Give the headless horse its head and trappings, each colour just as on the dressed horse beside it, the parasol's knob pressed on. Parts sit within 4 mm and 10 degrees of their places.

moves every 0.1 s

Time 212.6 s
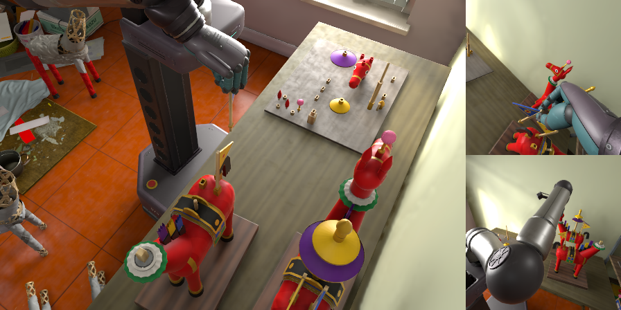C554 R498625384506600498594493468000t515537625i516554626m507544567r490541560l478541555e397604436

R459509438500518501500e498504501
R462515440500516501500
R470523451499513501500
R479528465499508500500
R488523480
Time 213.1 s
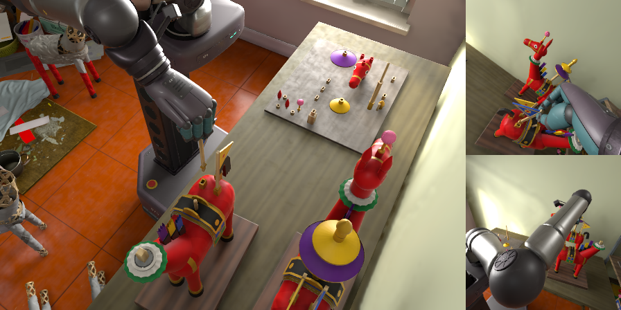C554 R484631362505600497586494449000t515537625i516554626m507544567r490541560l478541555e397606436

R495514491
hold
hold
hold
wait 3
R502500502
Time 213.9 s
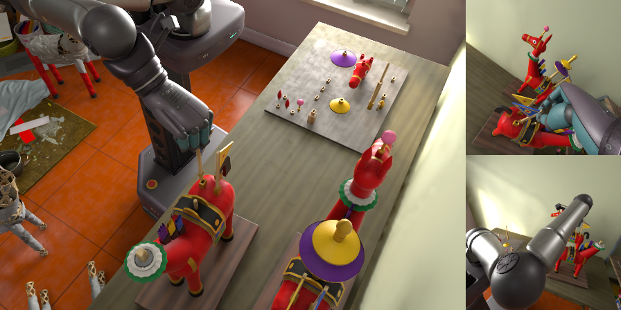C554 R482635359506600497585494448000t515537625i516554626m507544567r490541560l478541555e396608435

R502500503
hold
hold
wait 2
R501501501
R501503501500501500500
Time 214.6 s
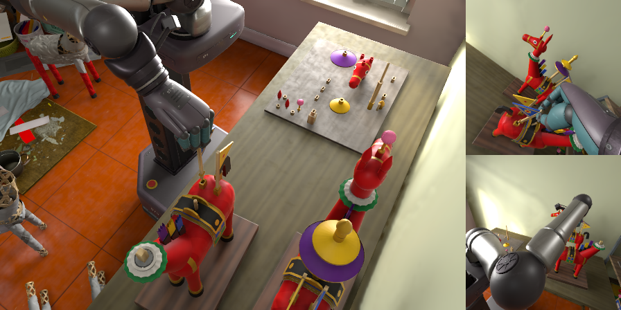C554 R483635360505600497585494448000t515537625i516554626m507544567r490541560l478541555e396608436

R501506501
R500507501
R500507501
R500507501
R501507501e498506499
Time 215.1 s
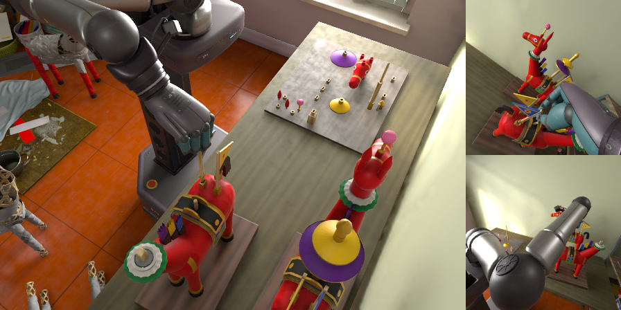C554 R483638360506600497585494447000t515537625i516554626m507544567r490541560l478541555e396609436

R501507501
R501508501
R501508501
R501508501
R500507501
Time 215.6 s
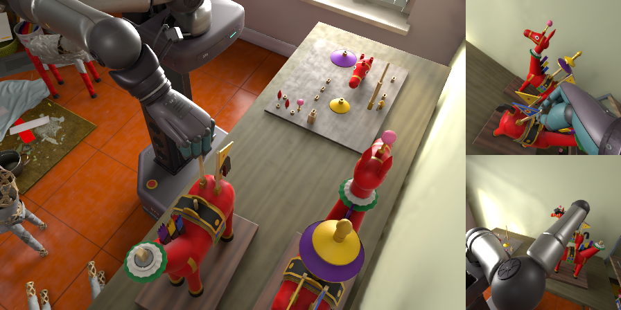C554 R483641360505600497585494448000t515537625i516554626m507544567r490541560l478541555e395611436

R500505501
hold
hold
R501500502
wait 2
Rt501504499i501496499
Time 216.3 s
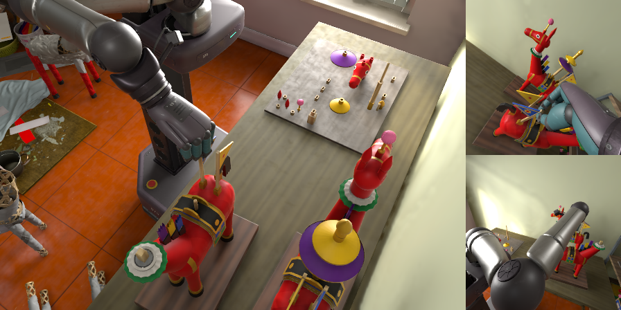C554 R483642360506600497585494447000t515537625i516554626m507544567r490541560l478541555e395611436

Rt500501500i500499500
Rt500499500i500501500
Rt500496500i500503500
Rt500495499i499506499
Rt500493500i499509499m500500503r500500502l500499502
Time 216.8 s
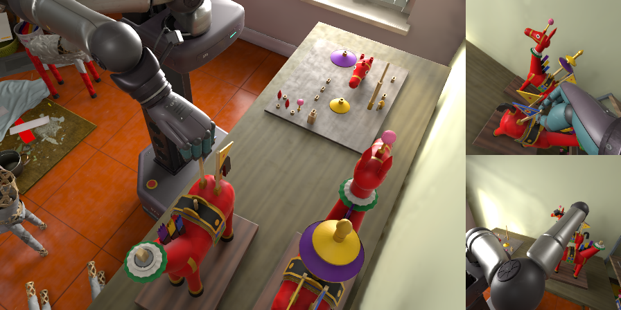C554 R483642360505600497585494447002t515534624i516557626m507544567r490541560l478541555e395611436

Rt500497500i499506500m500499504r500499505l501498503
hold
R500498501t500501500m500499503r500499503l501499502
R500492501i500499500m500500502r500500502l500500502
R500486501m500500502
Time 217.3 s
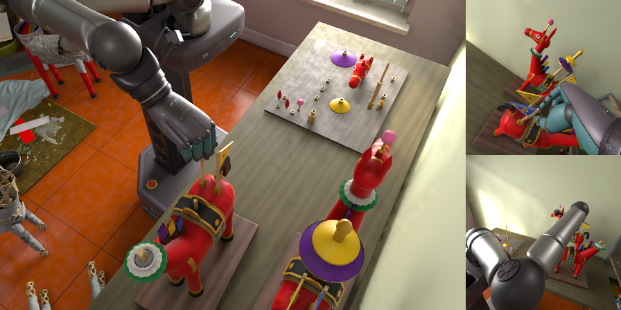C554 R483642360506600497585494448007t515531624i515563626m507542572r490540565l479539558e395611436

R501481501m500501502
R501481501
hold
R501493501
hold
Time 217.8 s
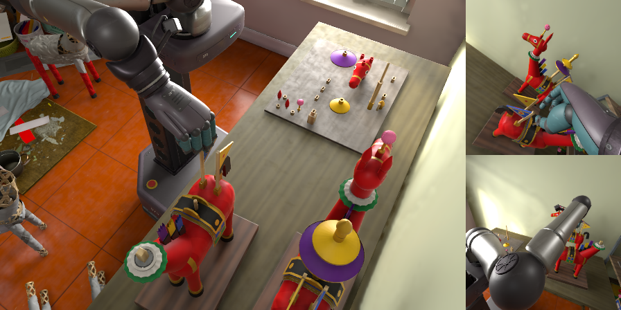C554 R483636360506600497585494448007t515531624i515562626m507543574r490540566l479539559e396608436

hold
hold
Ri500501500
Rt500495501i500508501m499500505
Rt500481502i502521502m499503522
Rt500467501i505533501m497525544
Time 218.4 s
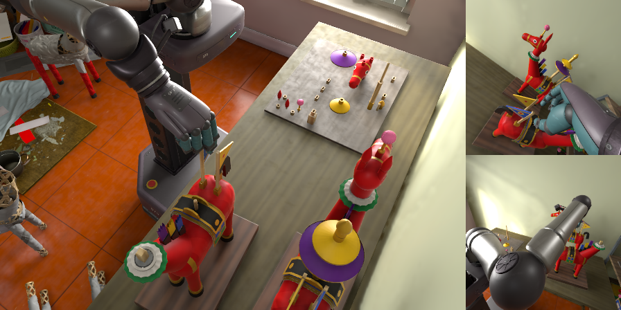C554 R483636360505600497585494448025t515520626i516576628m506544589r490540566l479539559e396608436

Rt501466498i505534497m500557543
Rt500474496i506523496m501558526
Ri504510497m503534506
Rm501515500
hold
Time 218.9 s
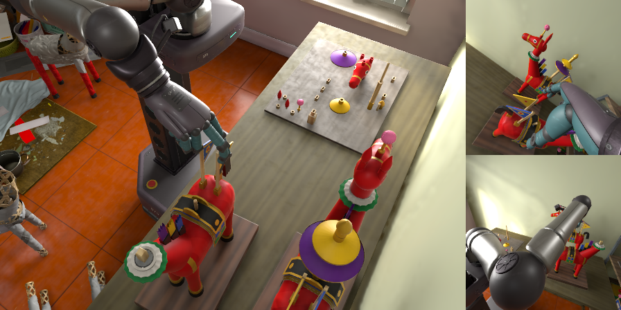C554 R483636360505600497585494448096t515488623i523605624m506604625r490540566l479539559e396608436

hold
Rm500501500
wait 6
R501497502t500502501i500499501m500499500e500503499
R505488505t500517502i500484501m500488500
R511477511i500485501
R525472522499499500500t500513500i500489500m500488500
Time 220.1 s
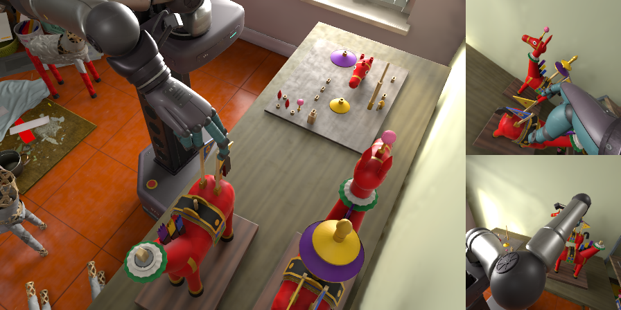C554 R483634360506600497585494447086t515497625i523595626m506599626r490540566l479539559e397607436

R537475534500497500500t500508500i500491500m500488500e509478500
R548483543500495500500t500510500i500489500m500488500e510480498
R553491548500495500500t500513500i500489500m500488500e512481496
R555498550500494500500i500489500m500488500e514480495
R556503551500494501500t500509500i500488500m500488500e516479493
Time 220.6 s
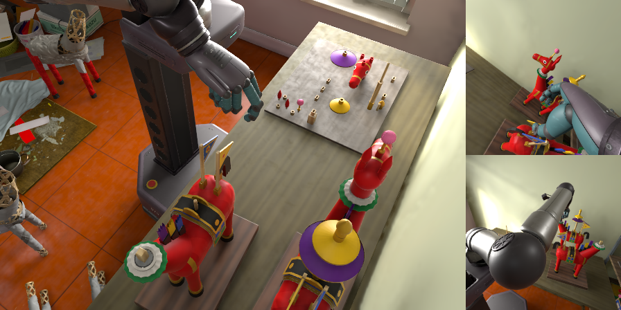C554 R499627374505600496587493451051t515515625i523579626m506581626r490540566l479539559e401598435

R556507550500494500500t500509500i500488500m500488500e519479491
R556510550500494500500t500510500i500494500m500495500e522478490
R555512550500495500500t500504500i500496500m500494500e525477489
R554513550500495500500m500499500e529475488
R554514550500494500500t501505499i500496499m500496499e534474487
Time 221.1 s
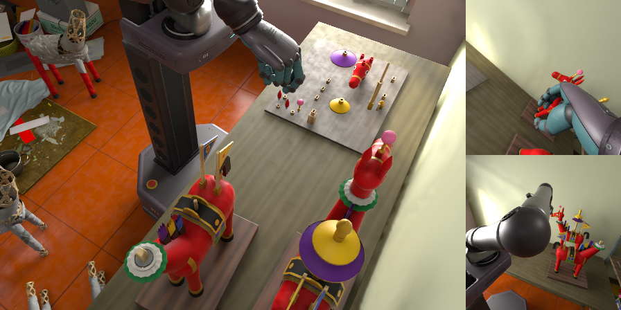C554 R523631395505600497591494459026t515526625i523566626m506567626r490540566l479539559e410589431

R554515550499494500500t500502500i500499500m500499500e538472487
R554516549499494500500e543471488
R554517550500494500500e548470489
R553518549500494500500e553469492
R553519549500494500500e558470494
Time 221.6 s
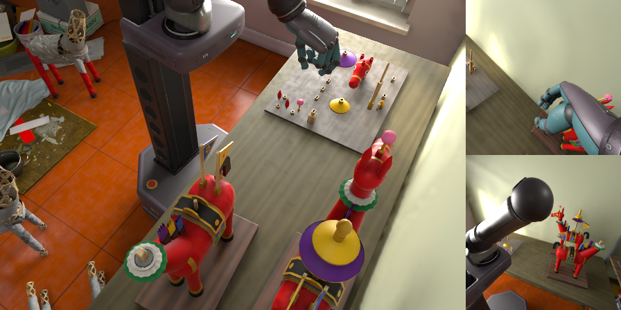C554 R545637414504600497594495466023t515528625i523565626m506566626r490540566l479539559e427577426

R552520549500495500500e562471497
R552520549500495500500e566473499
R552520548499495500500e568476502
R552521548499494500500
R552522548499494500500
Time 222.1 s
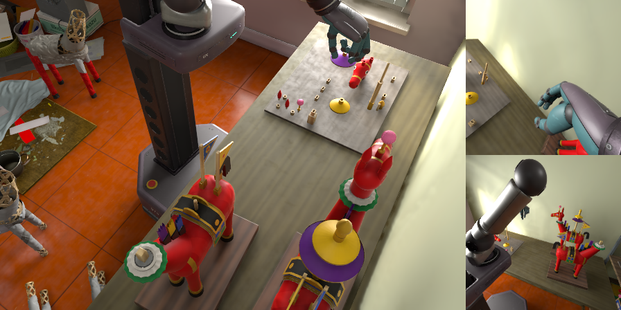C554 R566646433504600496596496473023t515528625i523565626m506566626r490540566l479539559e454567426

R552523548500494500500e573492504
R551524547500494500500e573500502
R550525547500494500500e572508501
R550527547499494499500e572514501
R550528547499495499500e572519503
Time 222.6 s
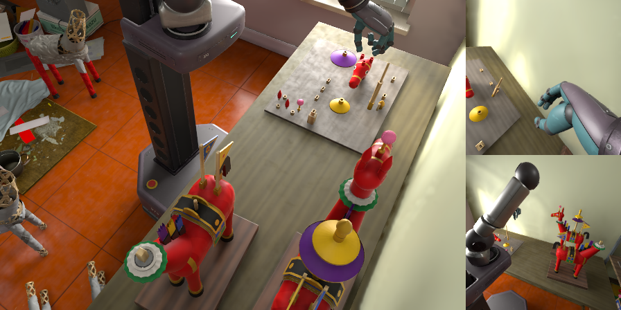C554 R587656451503600496598496481023t515528625i523565626m506566626r490540566l479539559e482567426

R549530547499495499500e571524504
R548532546499495500500e570529507
R547534544499494500500e567533509
R546537543500494500500e564536512
R542542540500495500500e560538514
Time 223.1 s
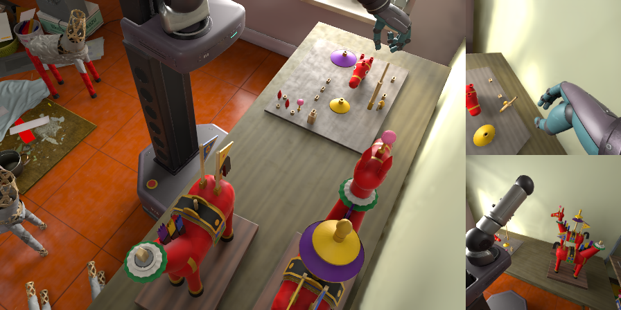C554 R606669469503600496599496489023t515528625i523565626m506566626r490540566l479539559e510578429

R537545535500495500500e554539515
R527544526e543536512
R517539517
R508527509
hold
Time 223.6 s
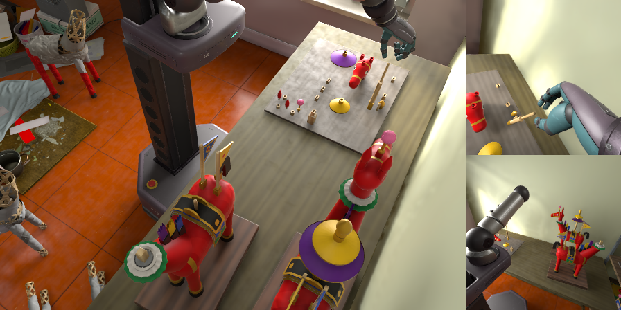C554 R618685479503600496600497493023t515528625i523565626m506566626r490540566l479539559e526591433

hold
hold
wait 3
R498499499
R497498498
hold
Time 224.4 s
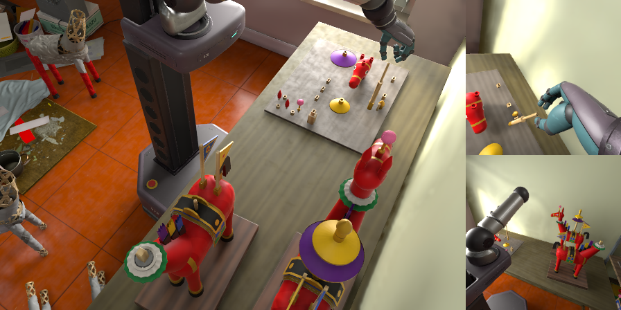C554 R618686480503600496600496493023t515528625i523565626m506566626r490540566l479539559e527592433

hold
hold
hold
R498511500499500499500
R498522500
R498530500499499499500
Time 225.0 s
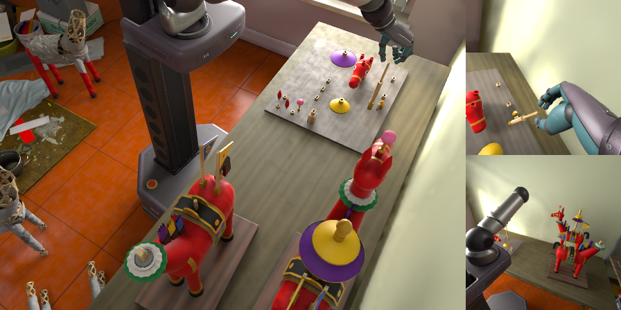C554 R618687479504600495600496493023t515528625i523565626m506566626r490540566l479539559e528593433

R498528500
R498519500
hold
hold
hold
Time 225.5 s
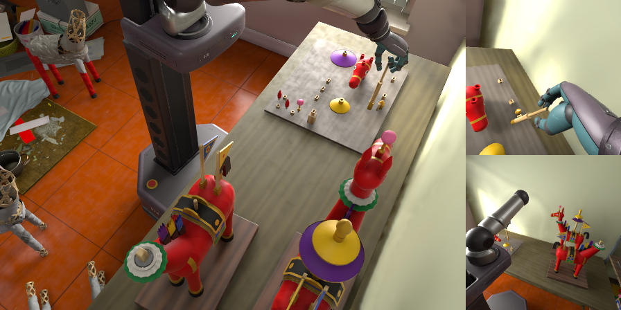C554 R617696479504600495600495494023t515528625i523565626m506566626r490540566l479539559e530597433

hold
R499499500t500506500i500494500m500494500
hold
Rt500506500i500493500m500494500
Rt500506499i500493499m500494499
Rt500506500i500493500m500494500
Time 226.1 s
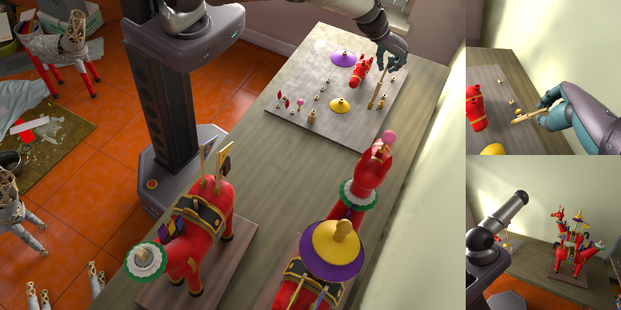C554 R617696479504600495600495494009t515535625i523557626m506559626r490540566l479539559e530597433

Rt500505500i500494500m500495500
Rt500504500i500495500m500495500
Ri500498499m500499499
Rt500503499i500498499r500500499l500500499
hold
